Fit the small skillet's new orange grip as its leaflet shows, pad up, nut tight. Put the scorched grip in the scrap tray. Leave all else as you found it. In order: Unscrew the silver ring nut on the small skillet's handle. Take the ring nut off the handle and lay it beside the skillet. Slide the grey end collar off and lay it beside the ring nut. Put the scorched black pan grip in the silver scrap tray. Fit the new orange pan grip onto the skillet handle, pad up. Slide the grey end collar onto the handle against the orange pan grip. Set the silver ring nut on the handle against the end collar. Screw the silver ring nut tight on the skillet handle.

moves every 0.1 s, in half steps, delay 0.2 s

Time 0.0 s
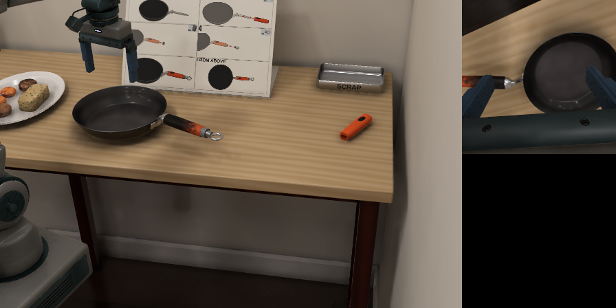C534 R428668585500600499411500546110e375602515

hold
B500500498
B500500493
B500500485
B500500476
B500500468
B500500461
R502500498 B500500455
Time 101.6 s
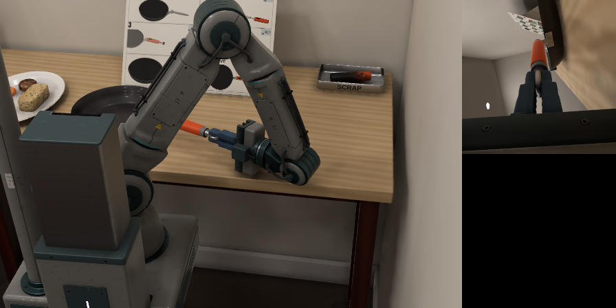C534 R482700573418501557493599488006e493620539

R498500500577498444540
R500500500598498432500e507498469
R500500500603498429500
R500500498604498430500
R500502500603498429500
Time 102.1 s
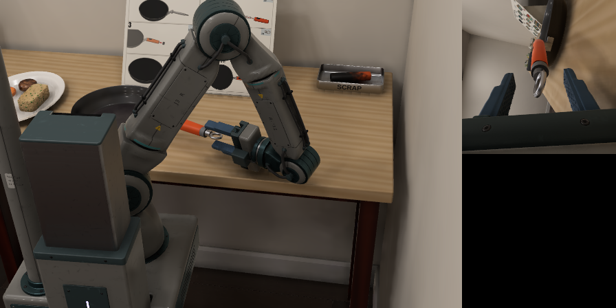C534 R482700573418502557524591533058e493619535

R502500500602498431500
R502500498602498431500
R500500498604496430500e507504467
R500500500603498429500
R500500500603498429500
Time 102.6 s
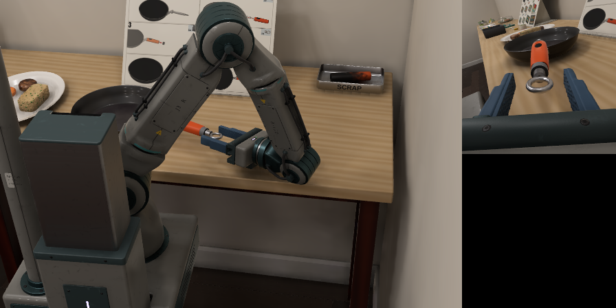C534 R483700573418501557557503582058e494620528

R500500500603498429500
R500500500603498429500e505508464
R500500498597498436460
R500500498562498458460
R502500500524498483463
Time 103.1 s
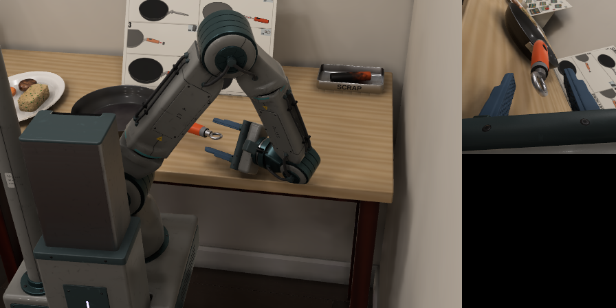C534 R483700573418502557525411538058e495621519

hold
hold
hold
R500500500491500504500
R500500500457500528500
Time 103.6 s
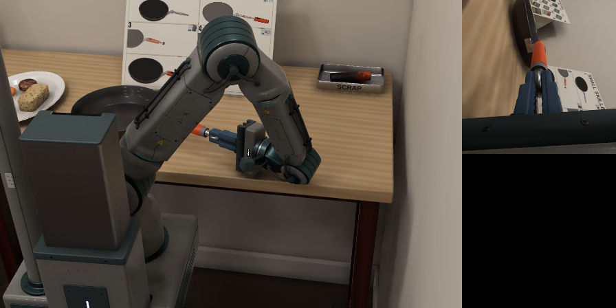C534 R483700573417501556507401511006e496622517

R500500500420502553500
R500500500401502565500
R500500500396502566500
R500502500396502568500
R500502500396502568500e493494525
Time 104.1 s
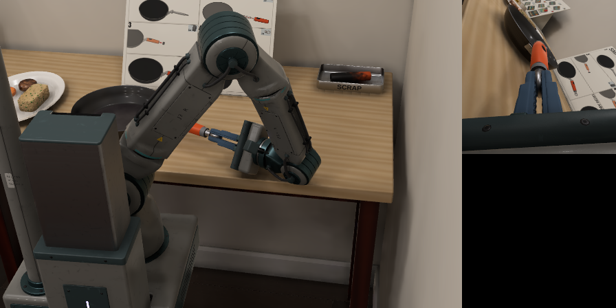C534 R483700573417500556536424554006e496621521

R498502502394502566500
R498500502394500566500
R498502500394500568500
R498502500396500568500
R498502500396500566500
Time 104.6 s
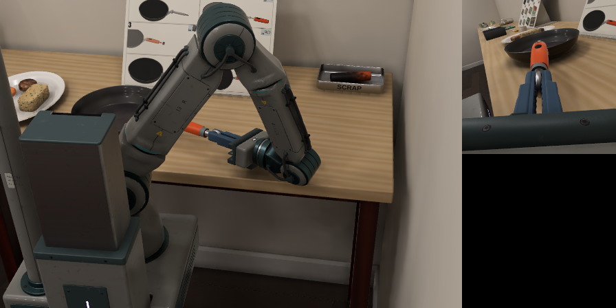C534 R483700573418500557555525580006e494620529

R500500502396500566500e491496523
R498500502396500568500
R498500500408500559540
R498500500477498514540
R500500500553498462540
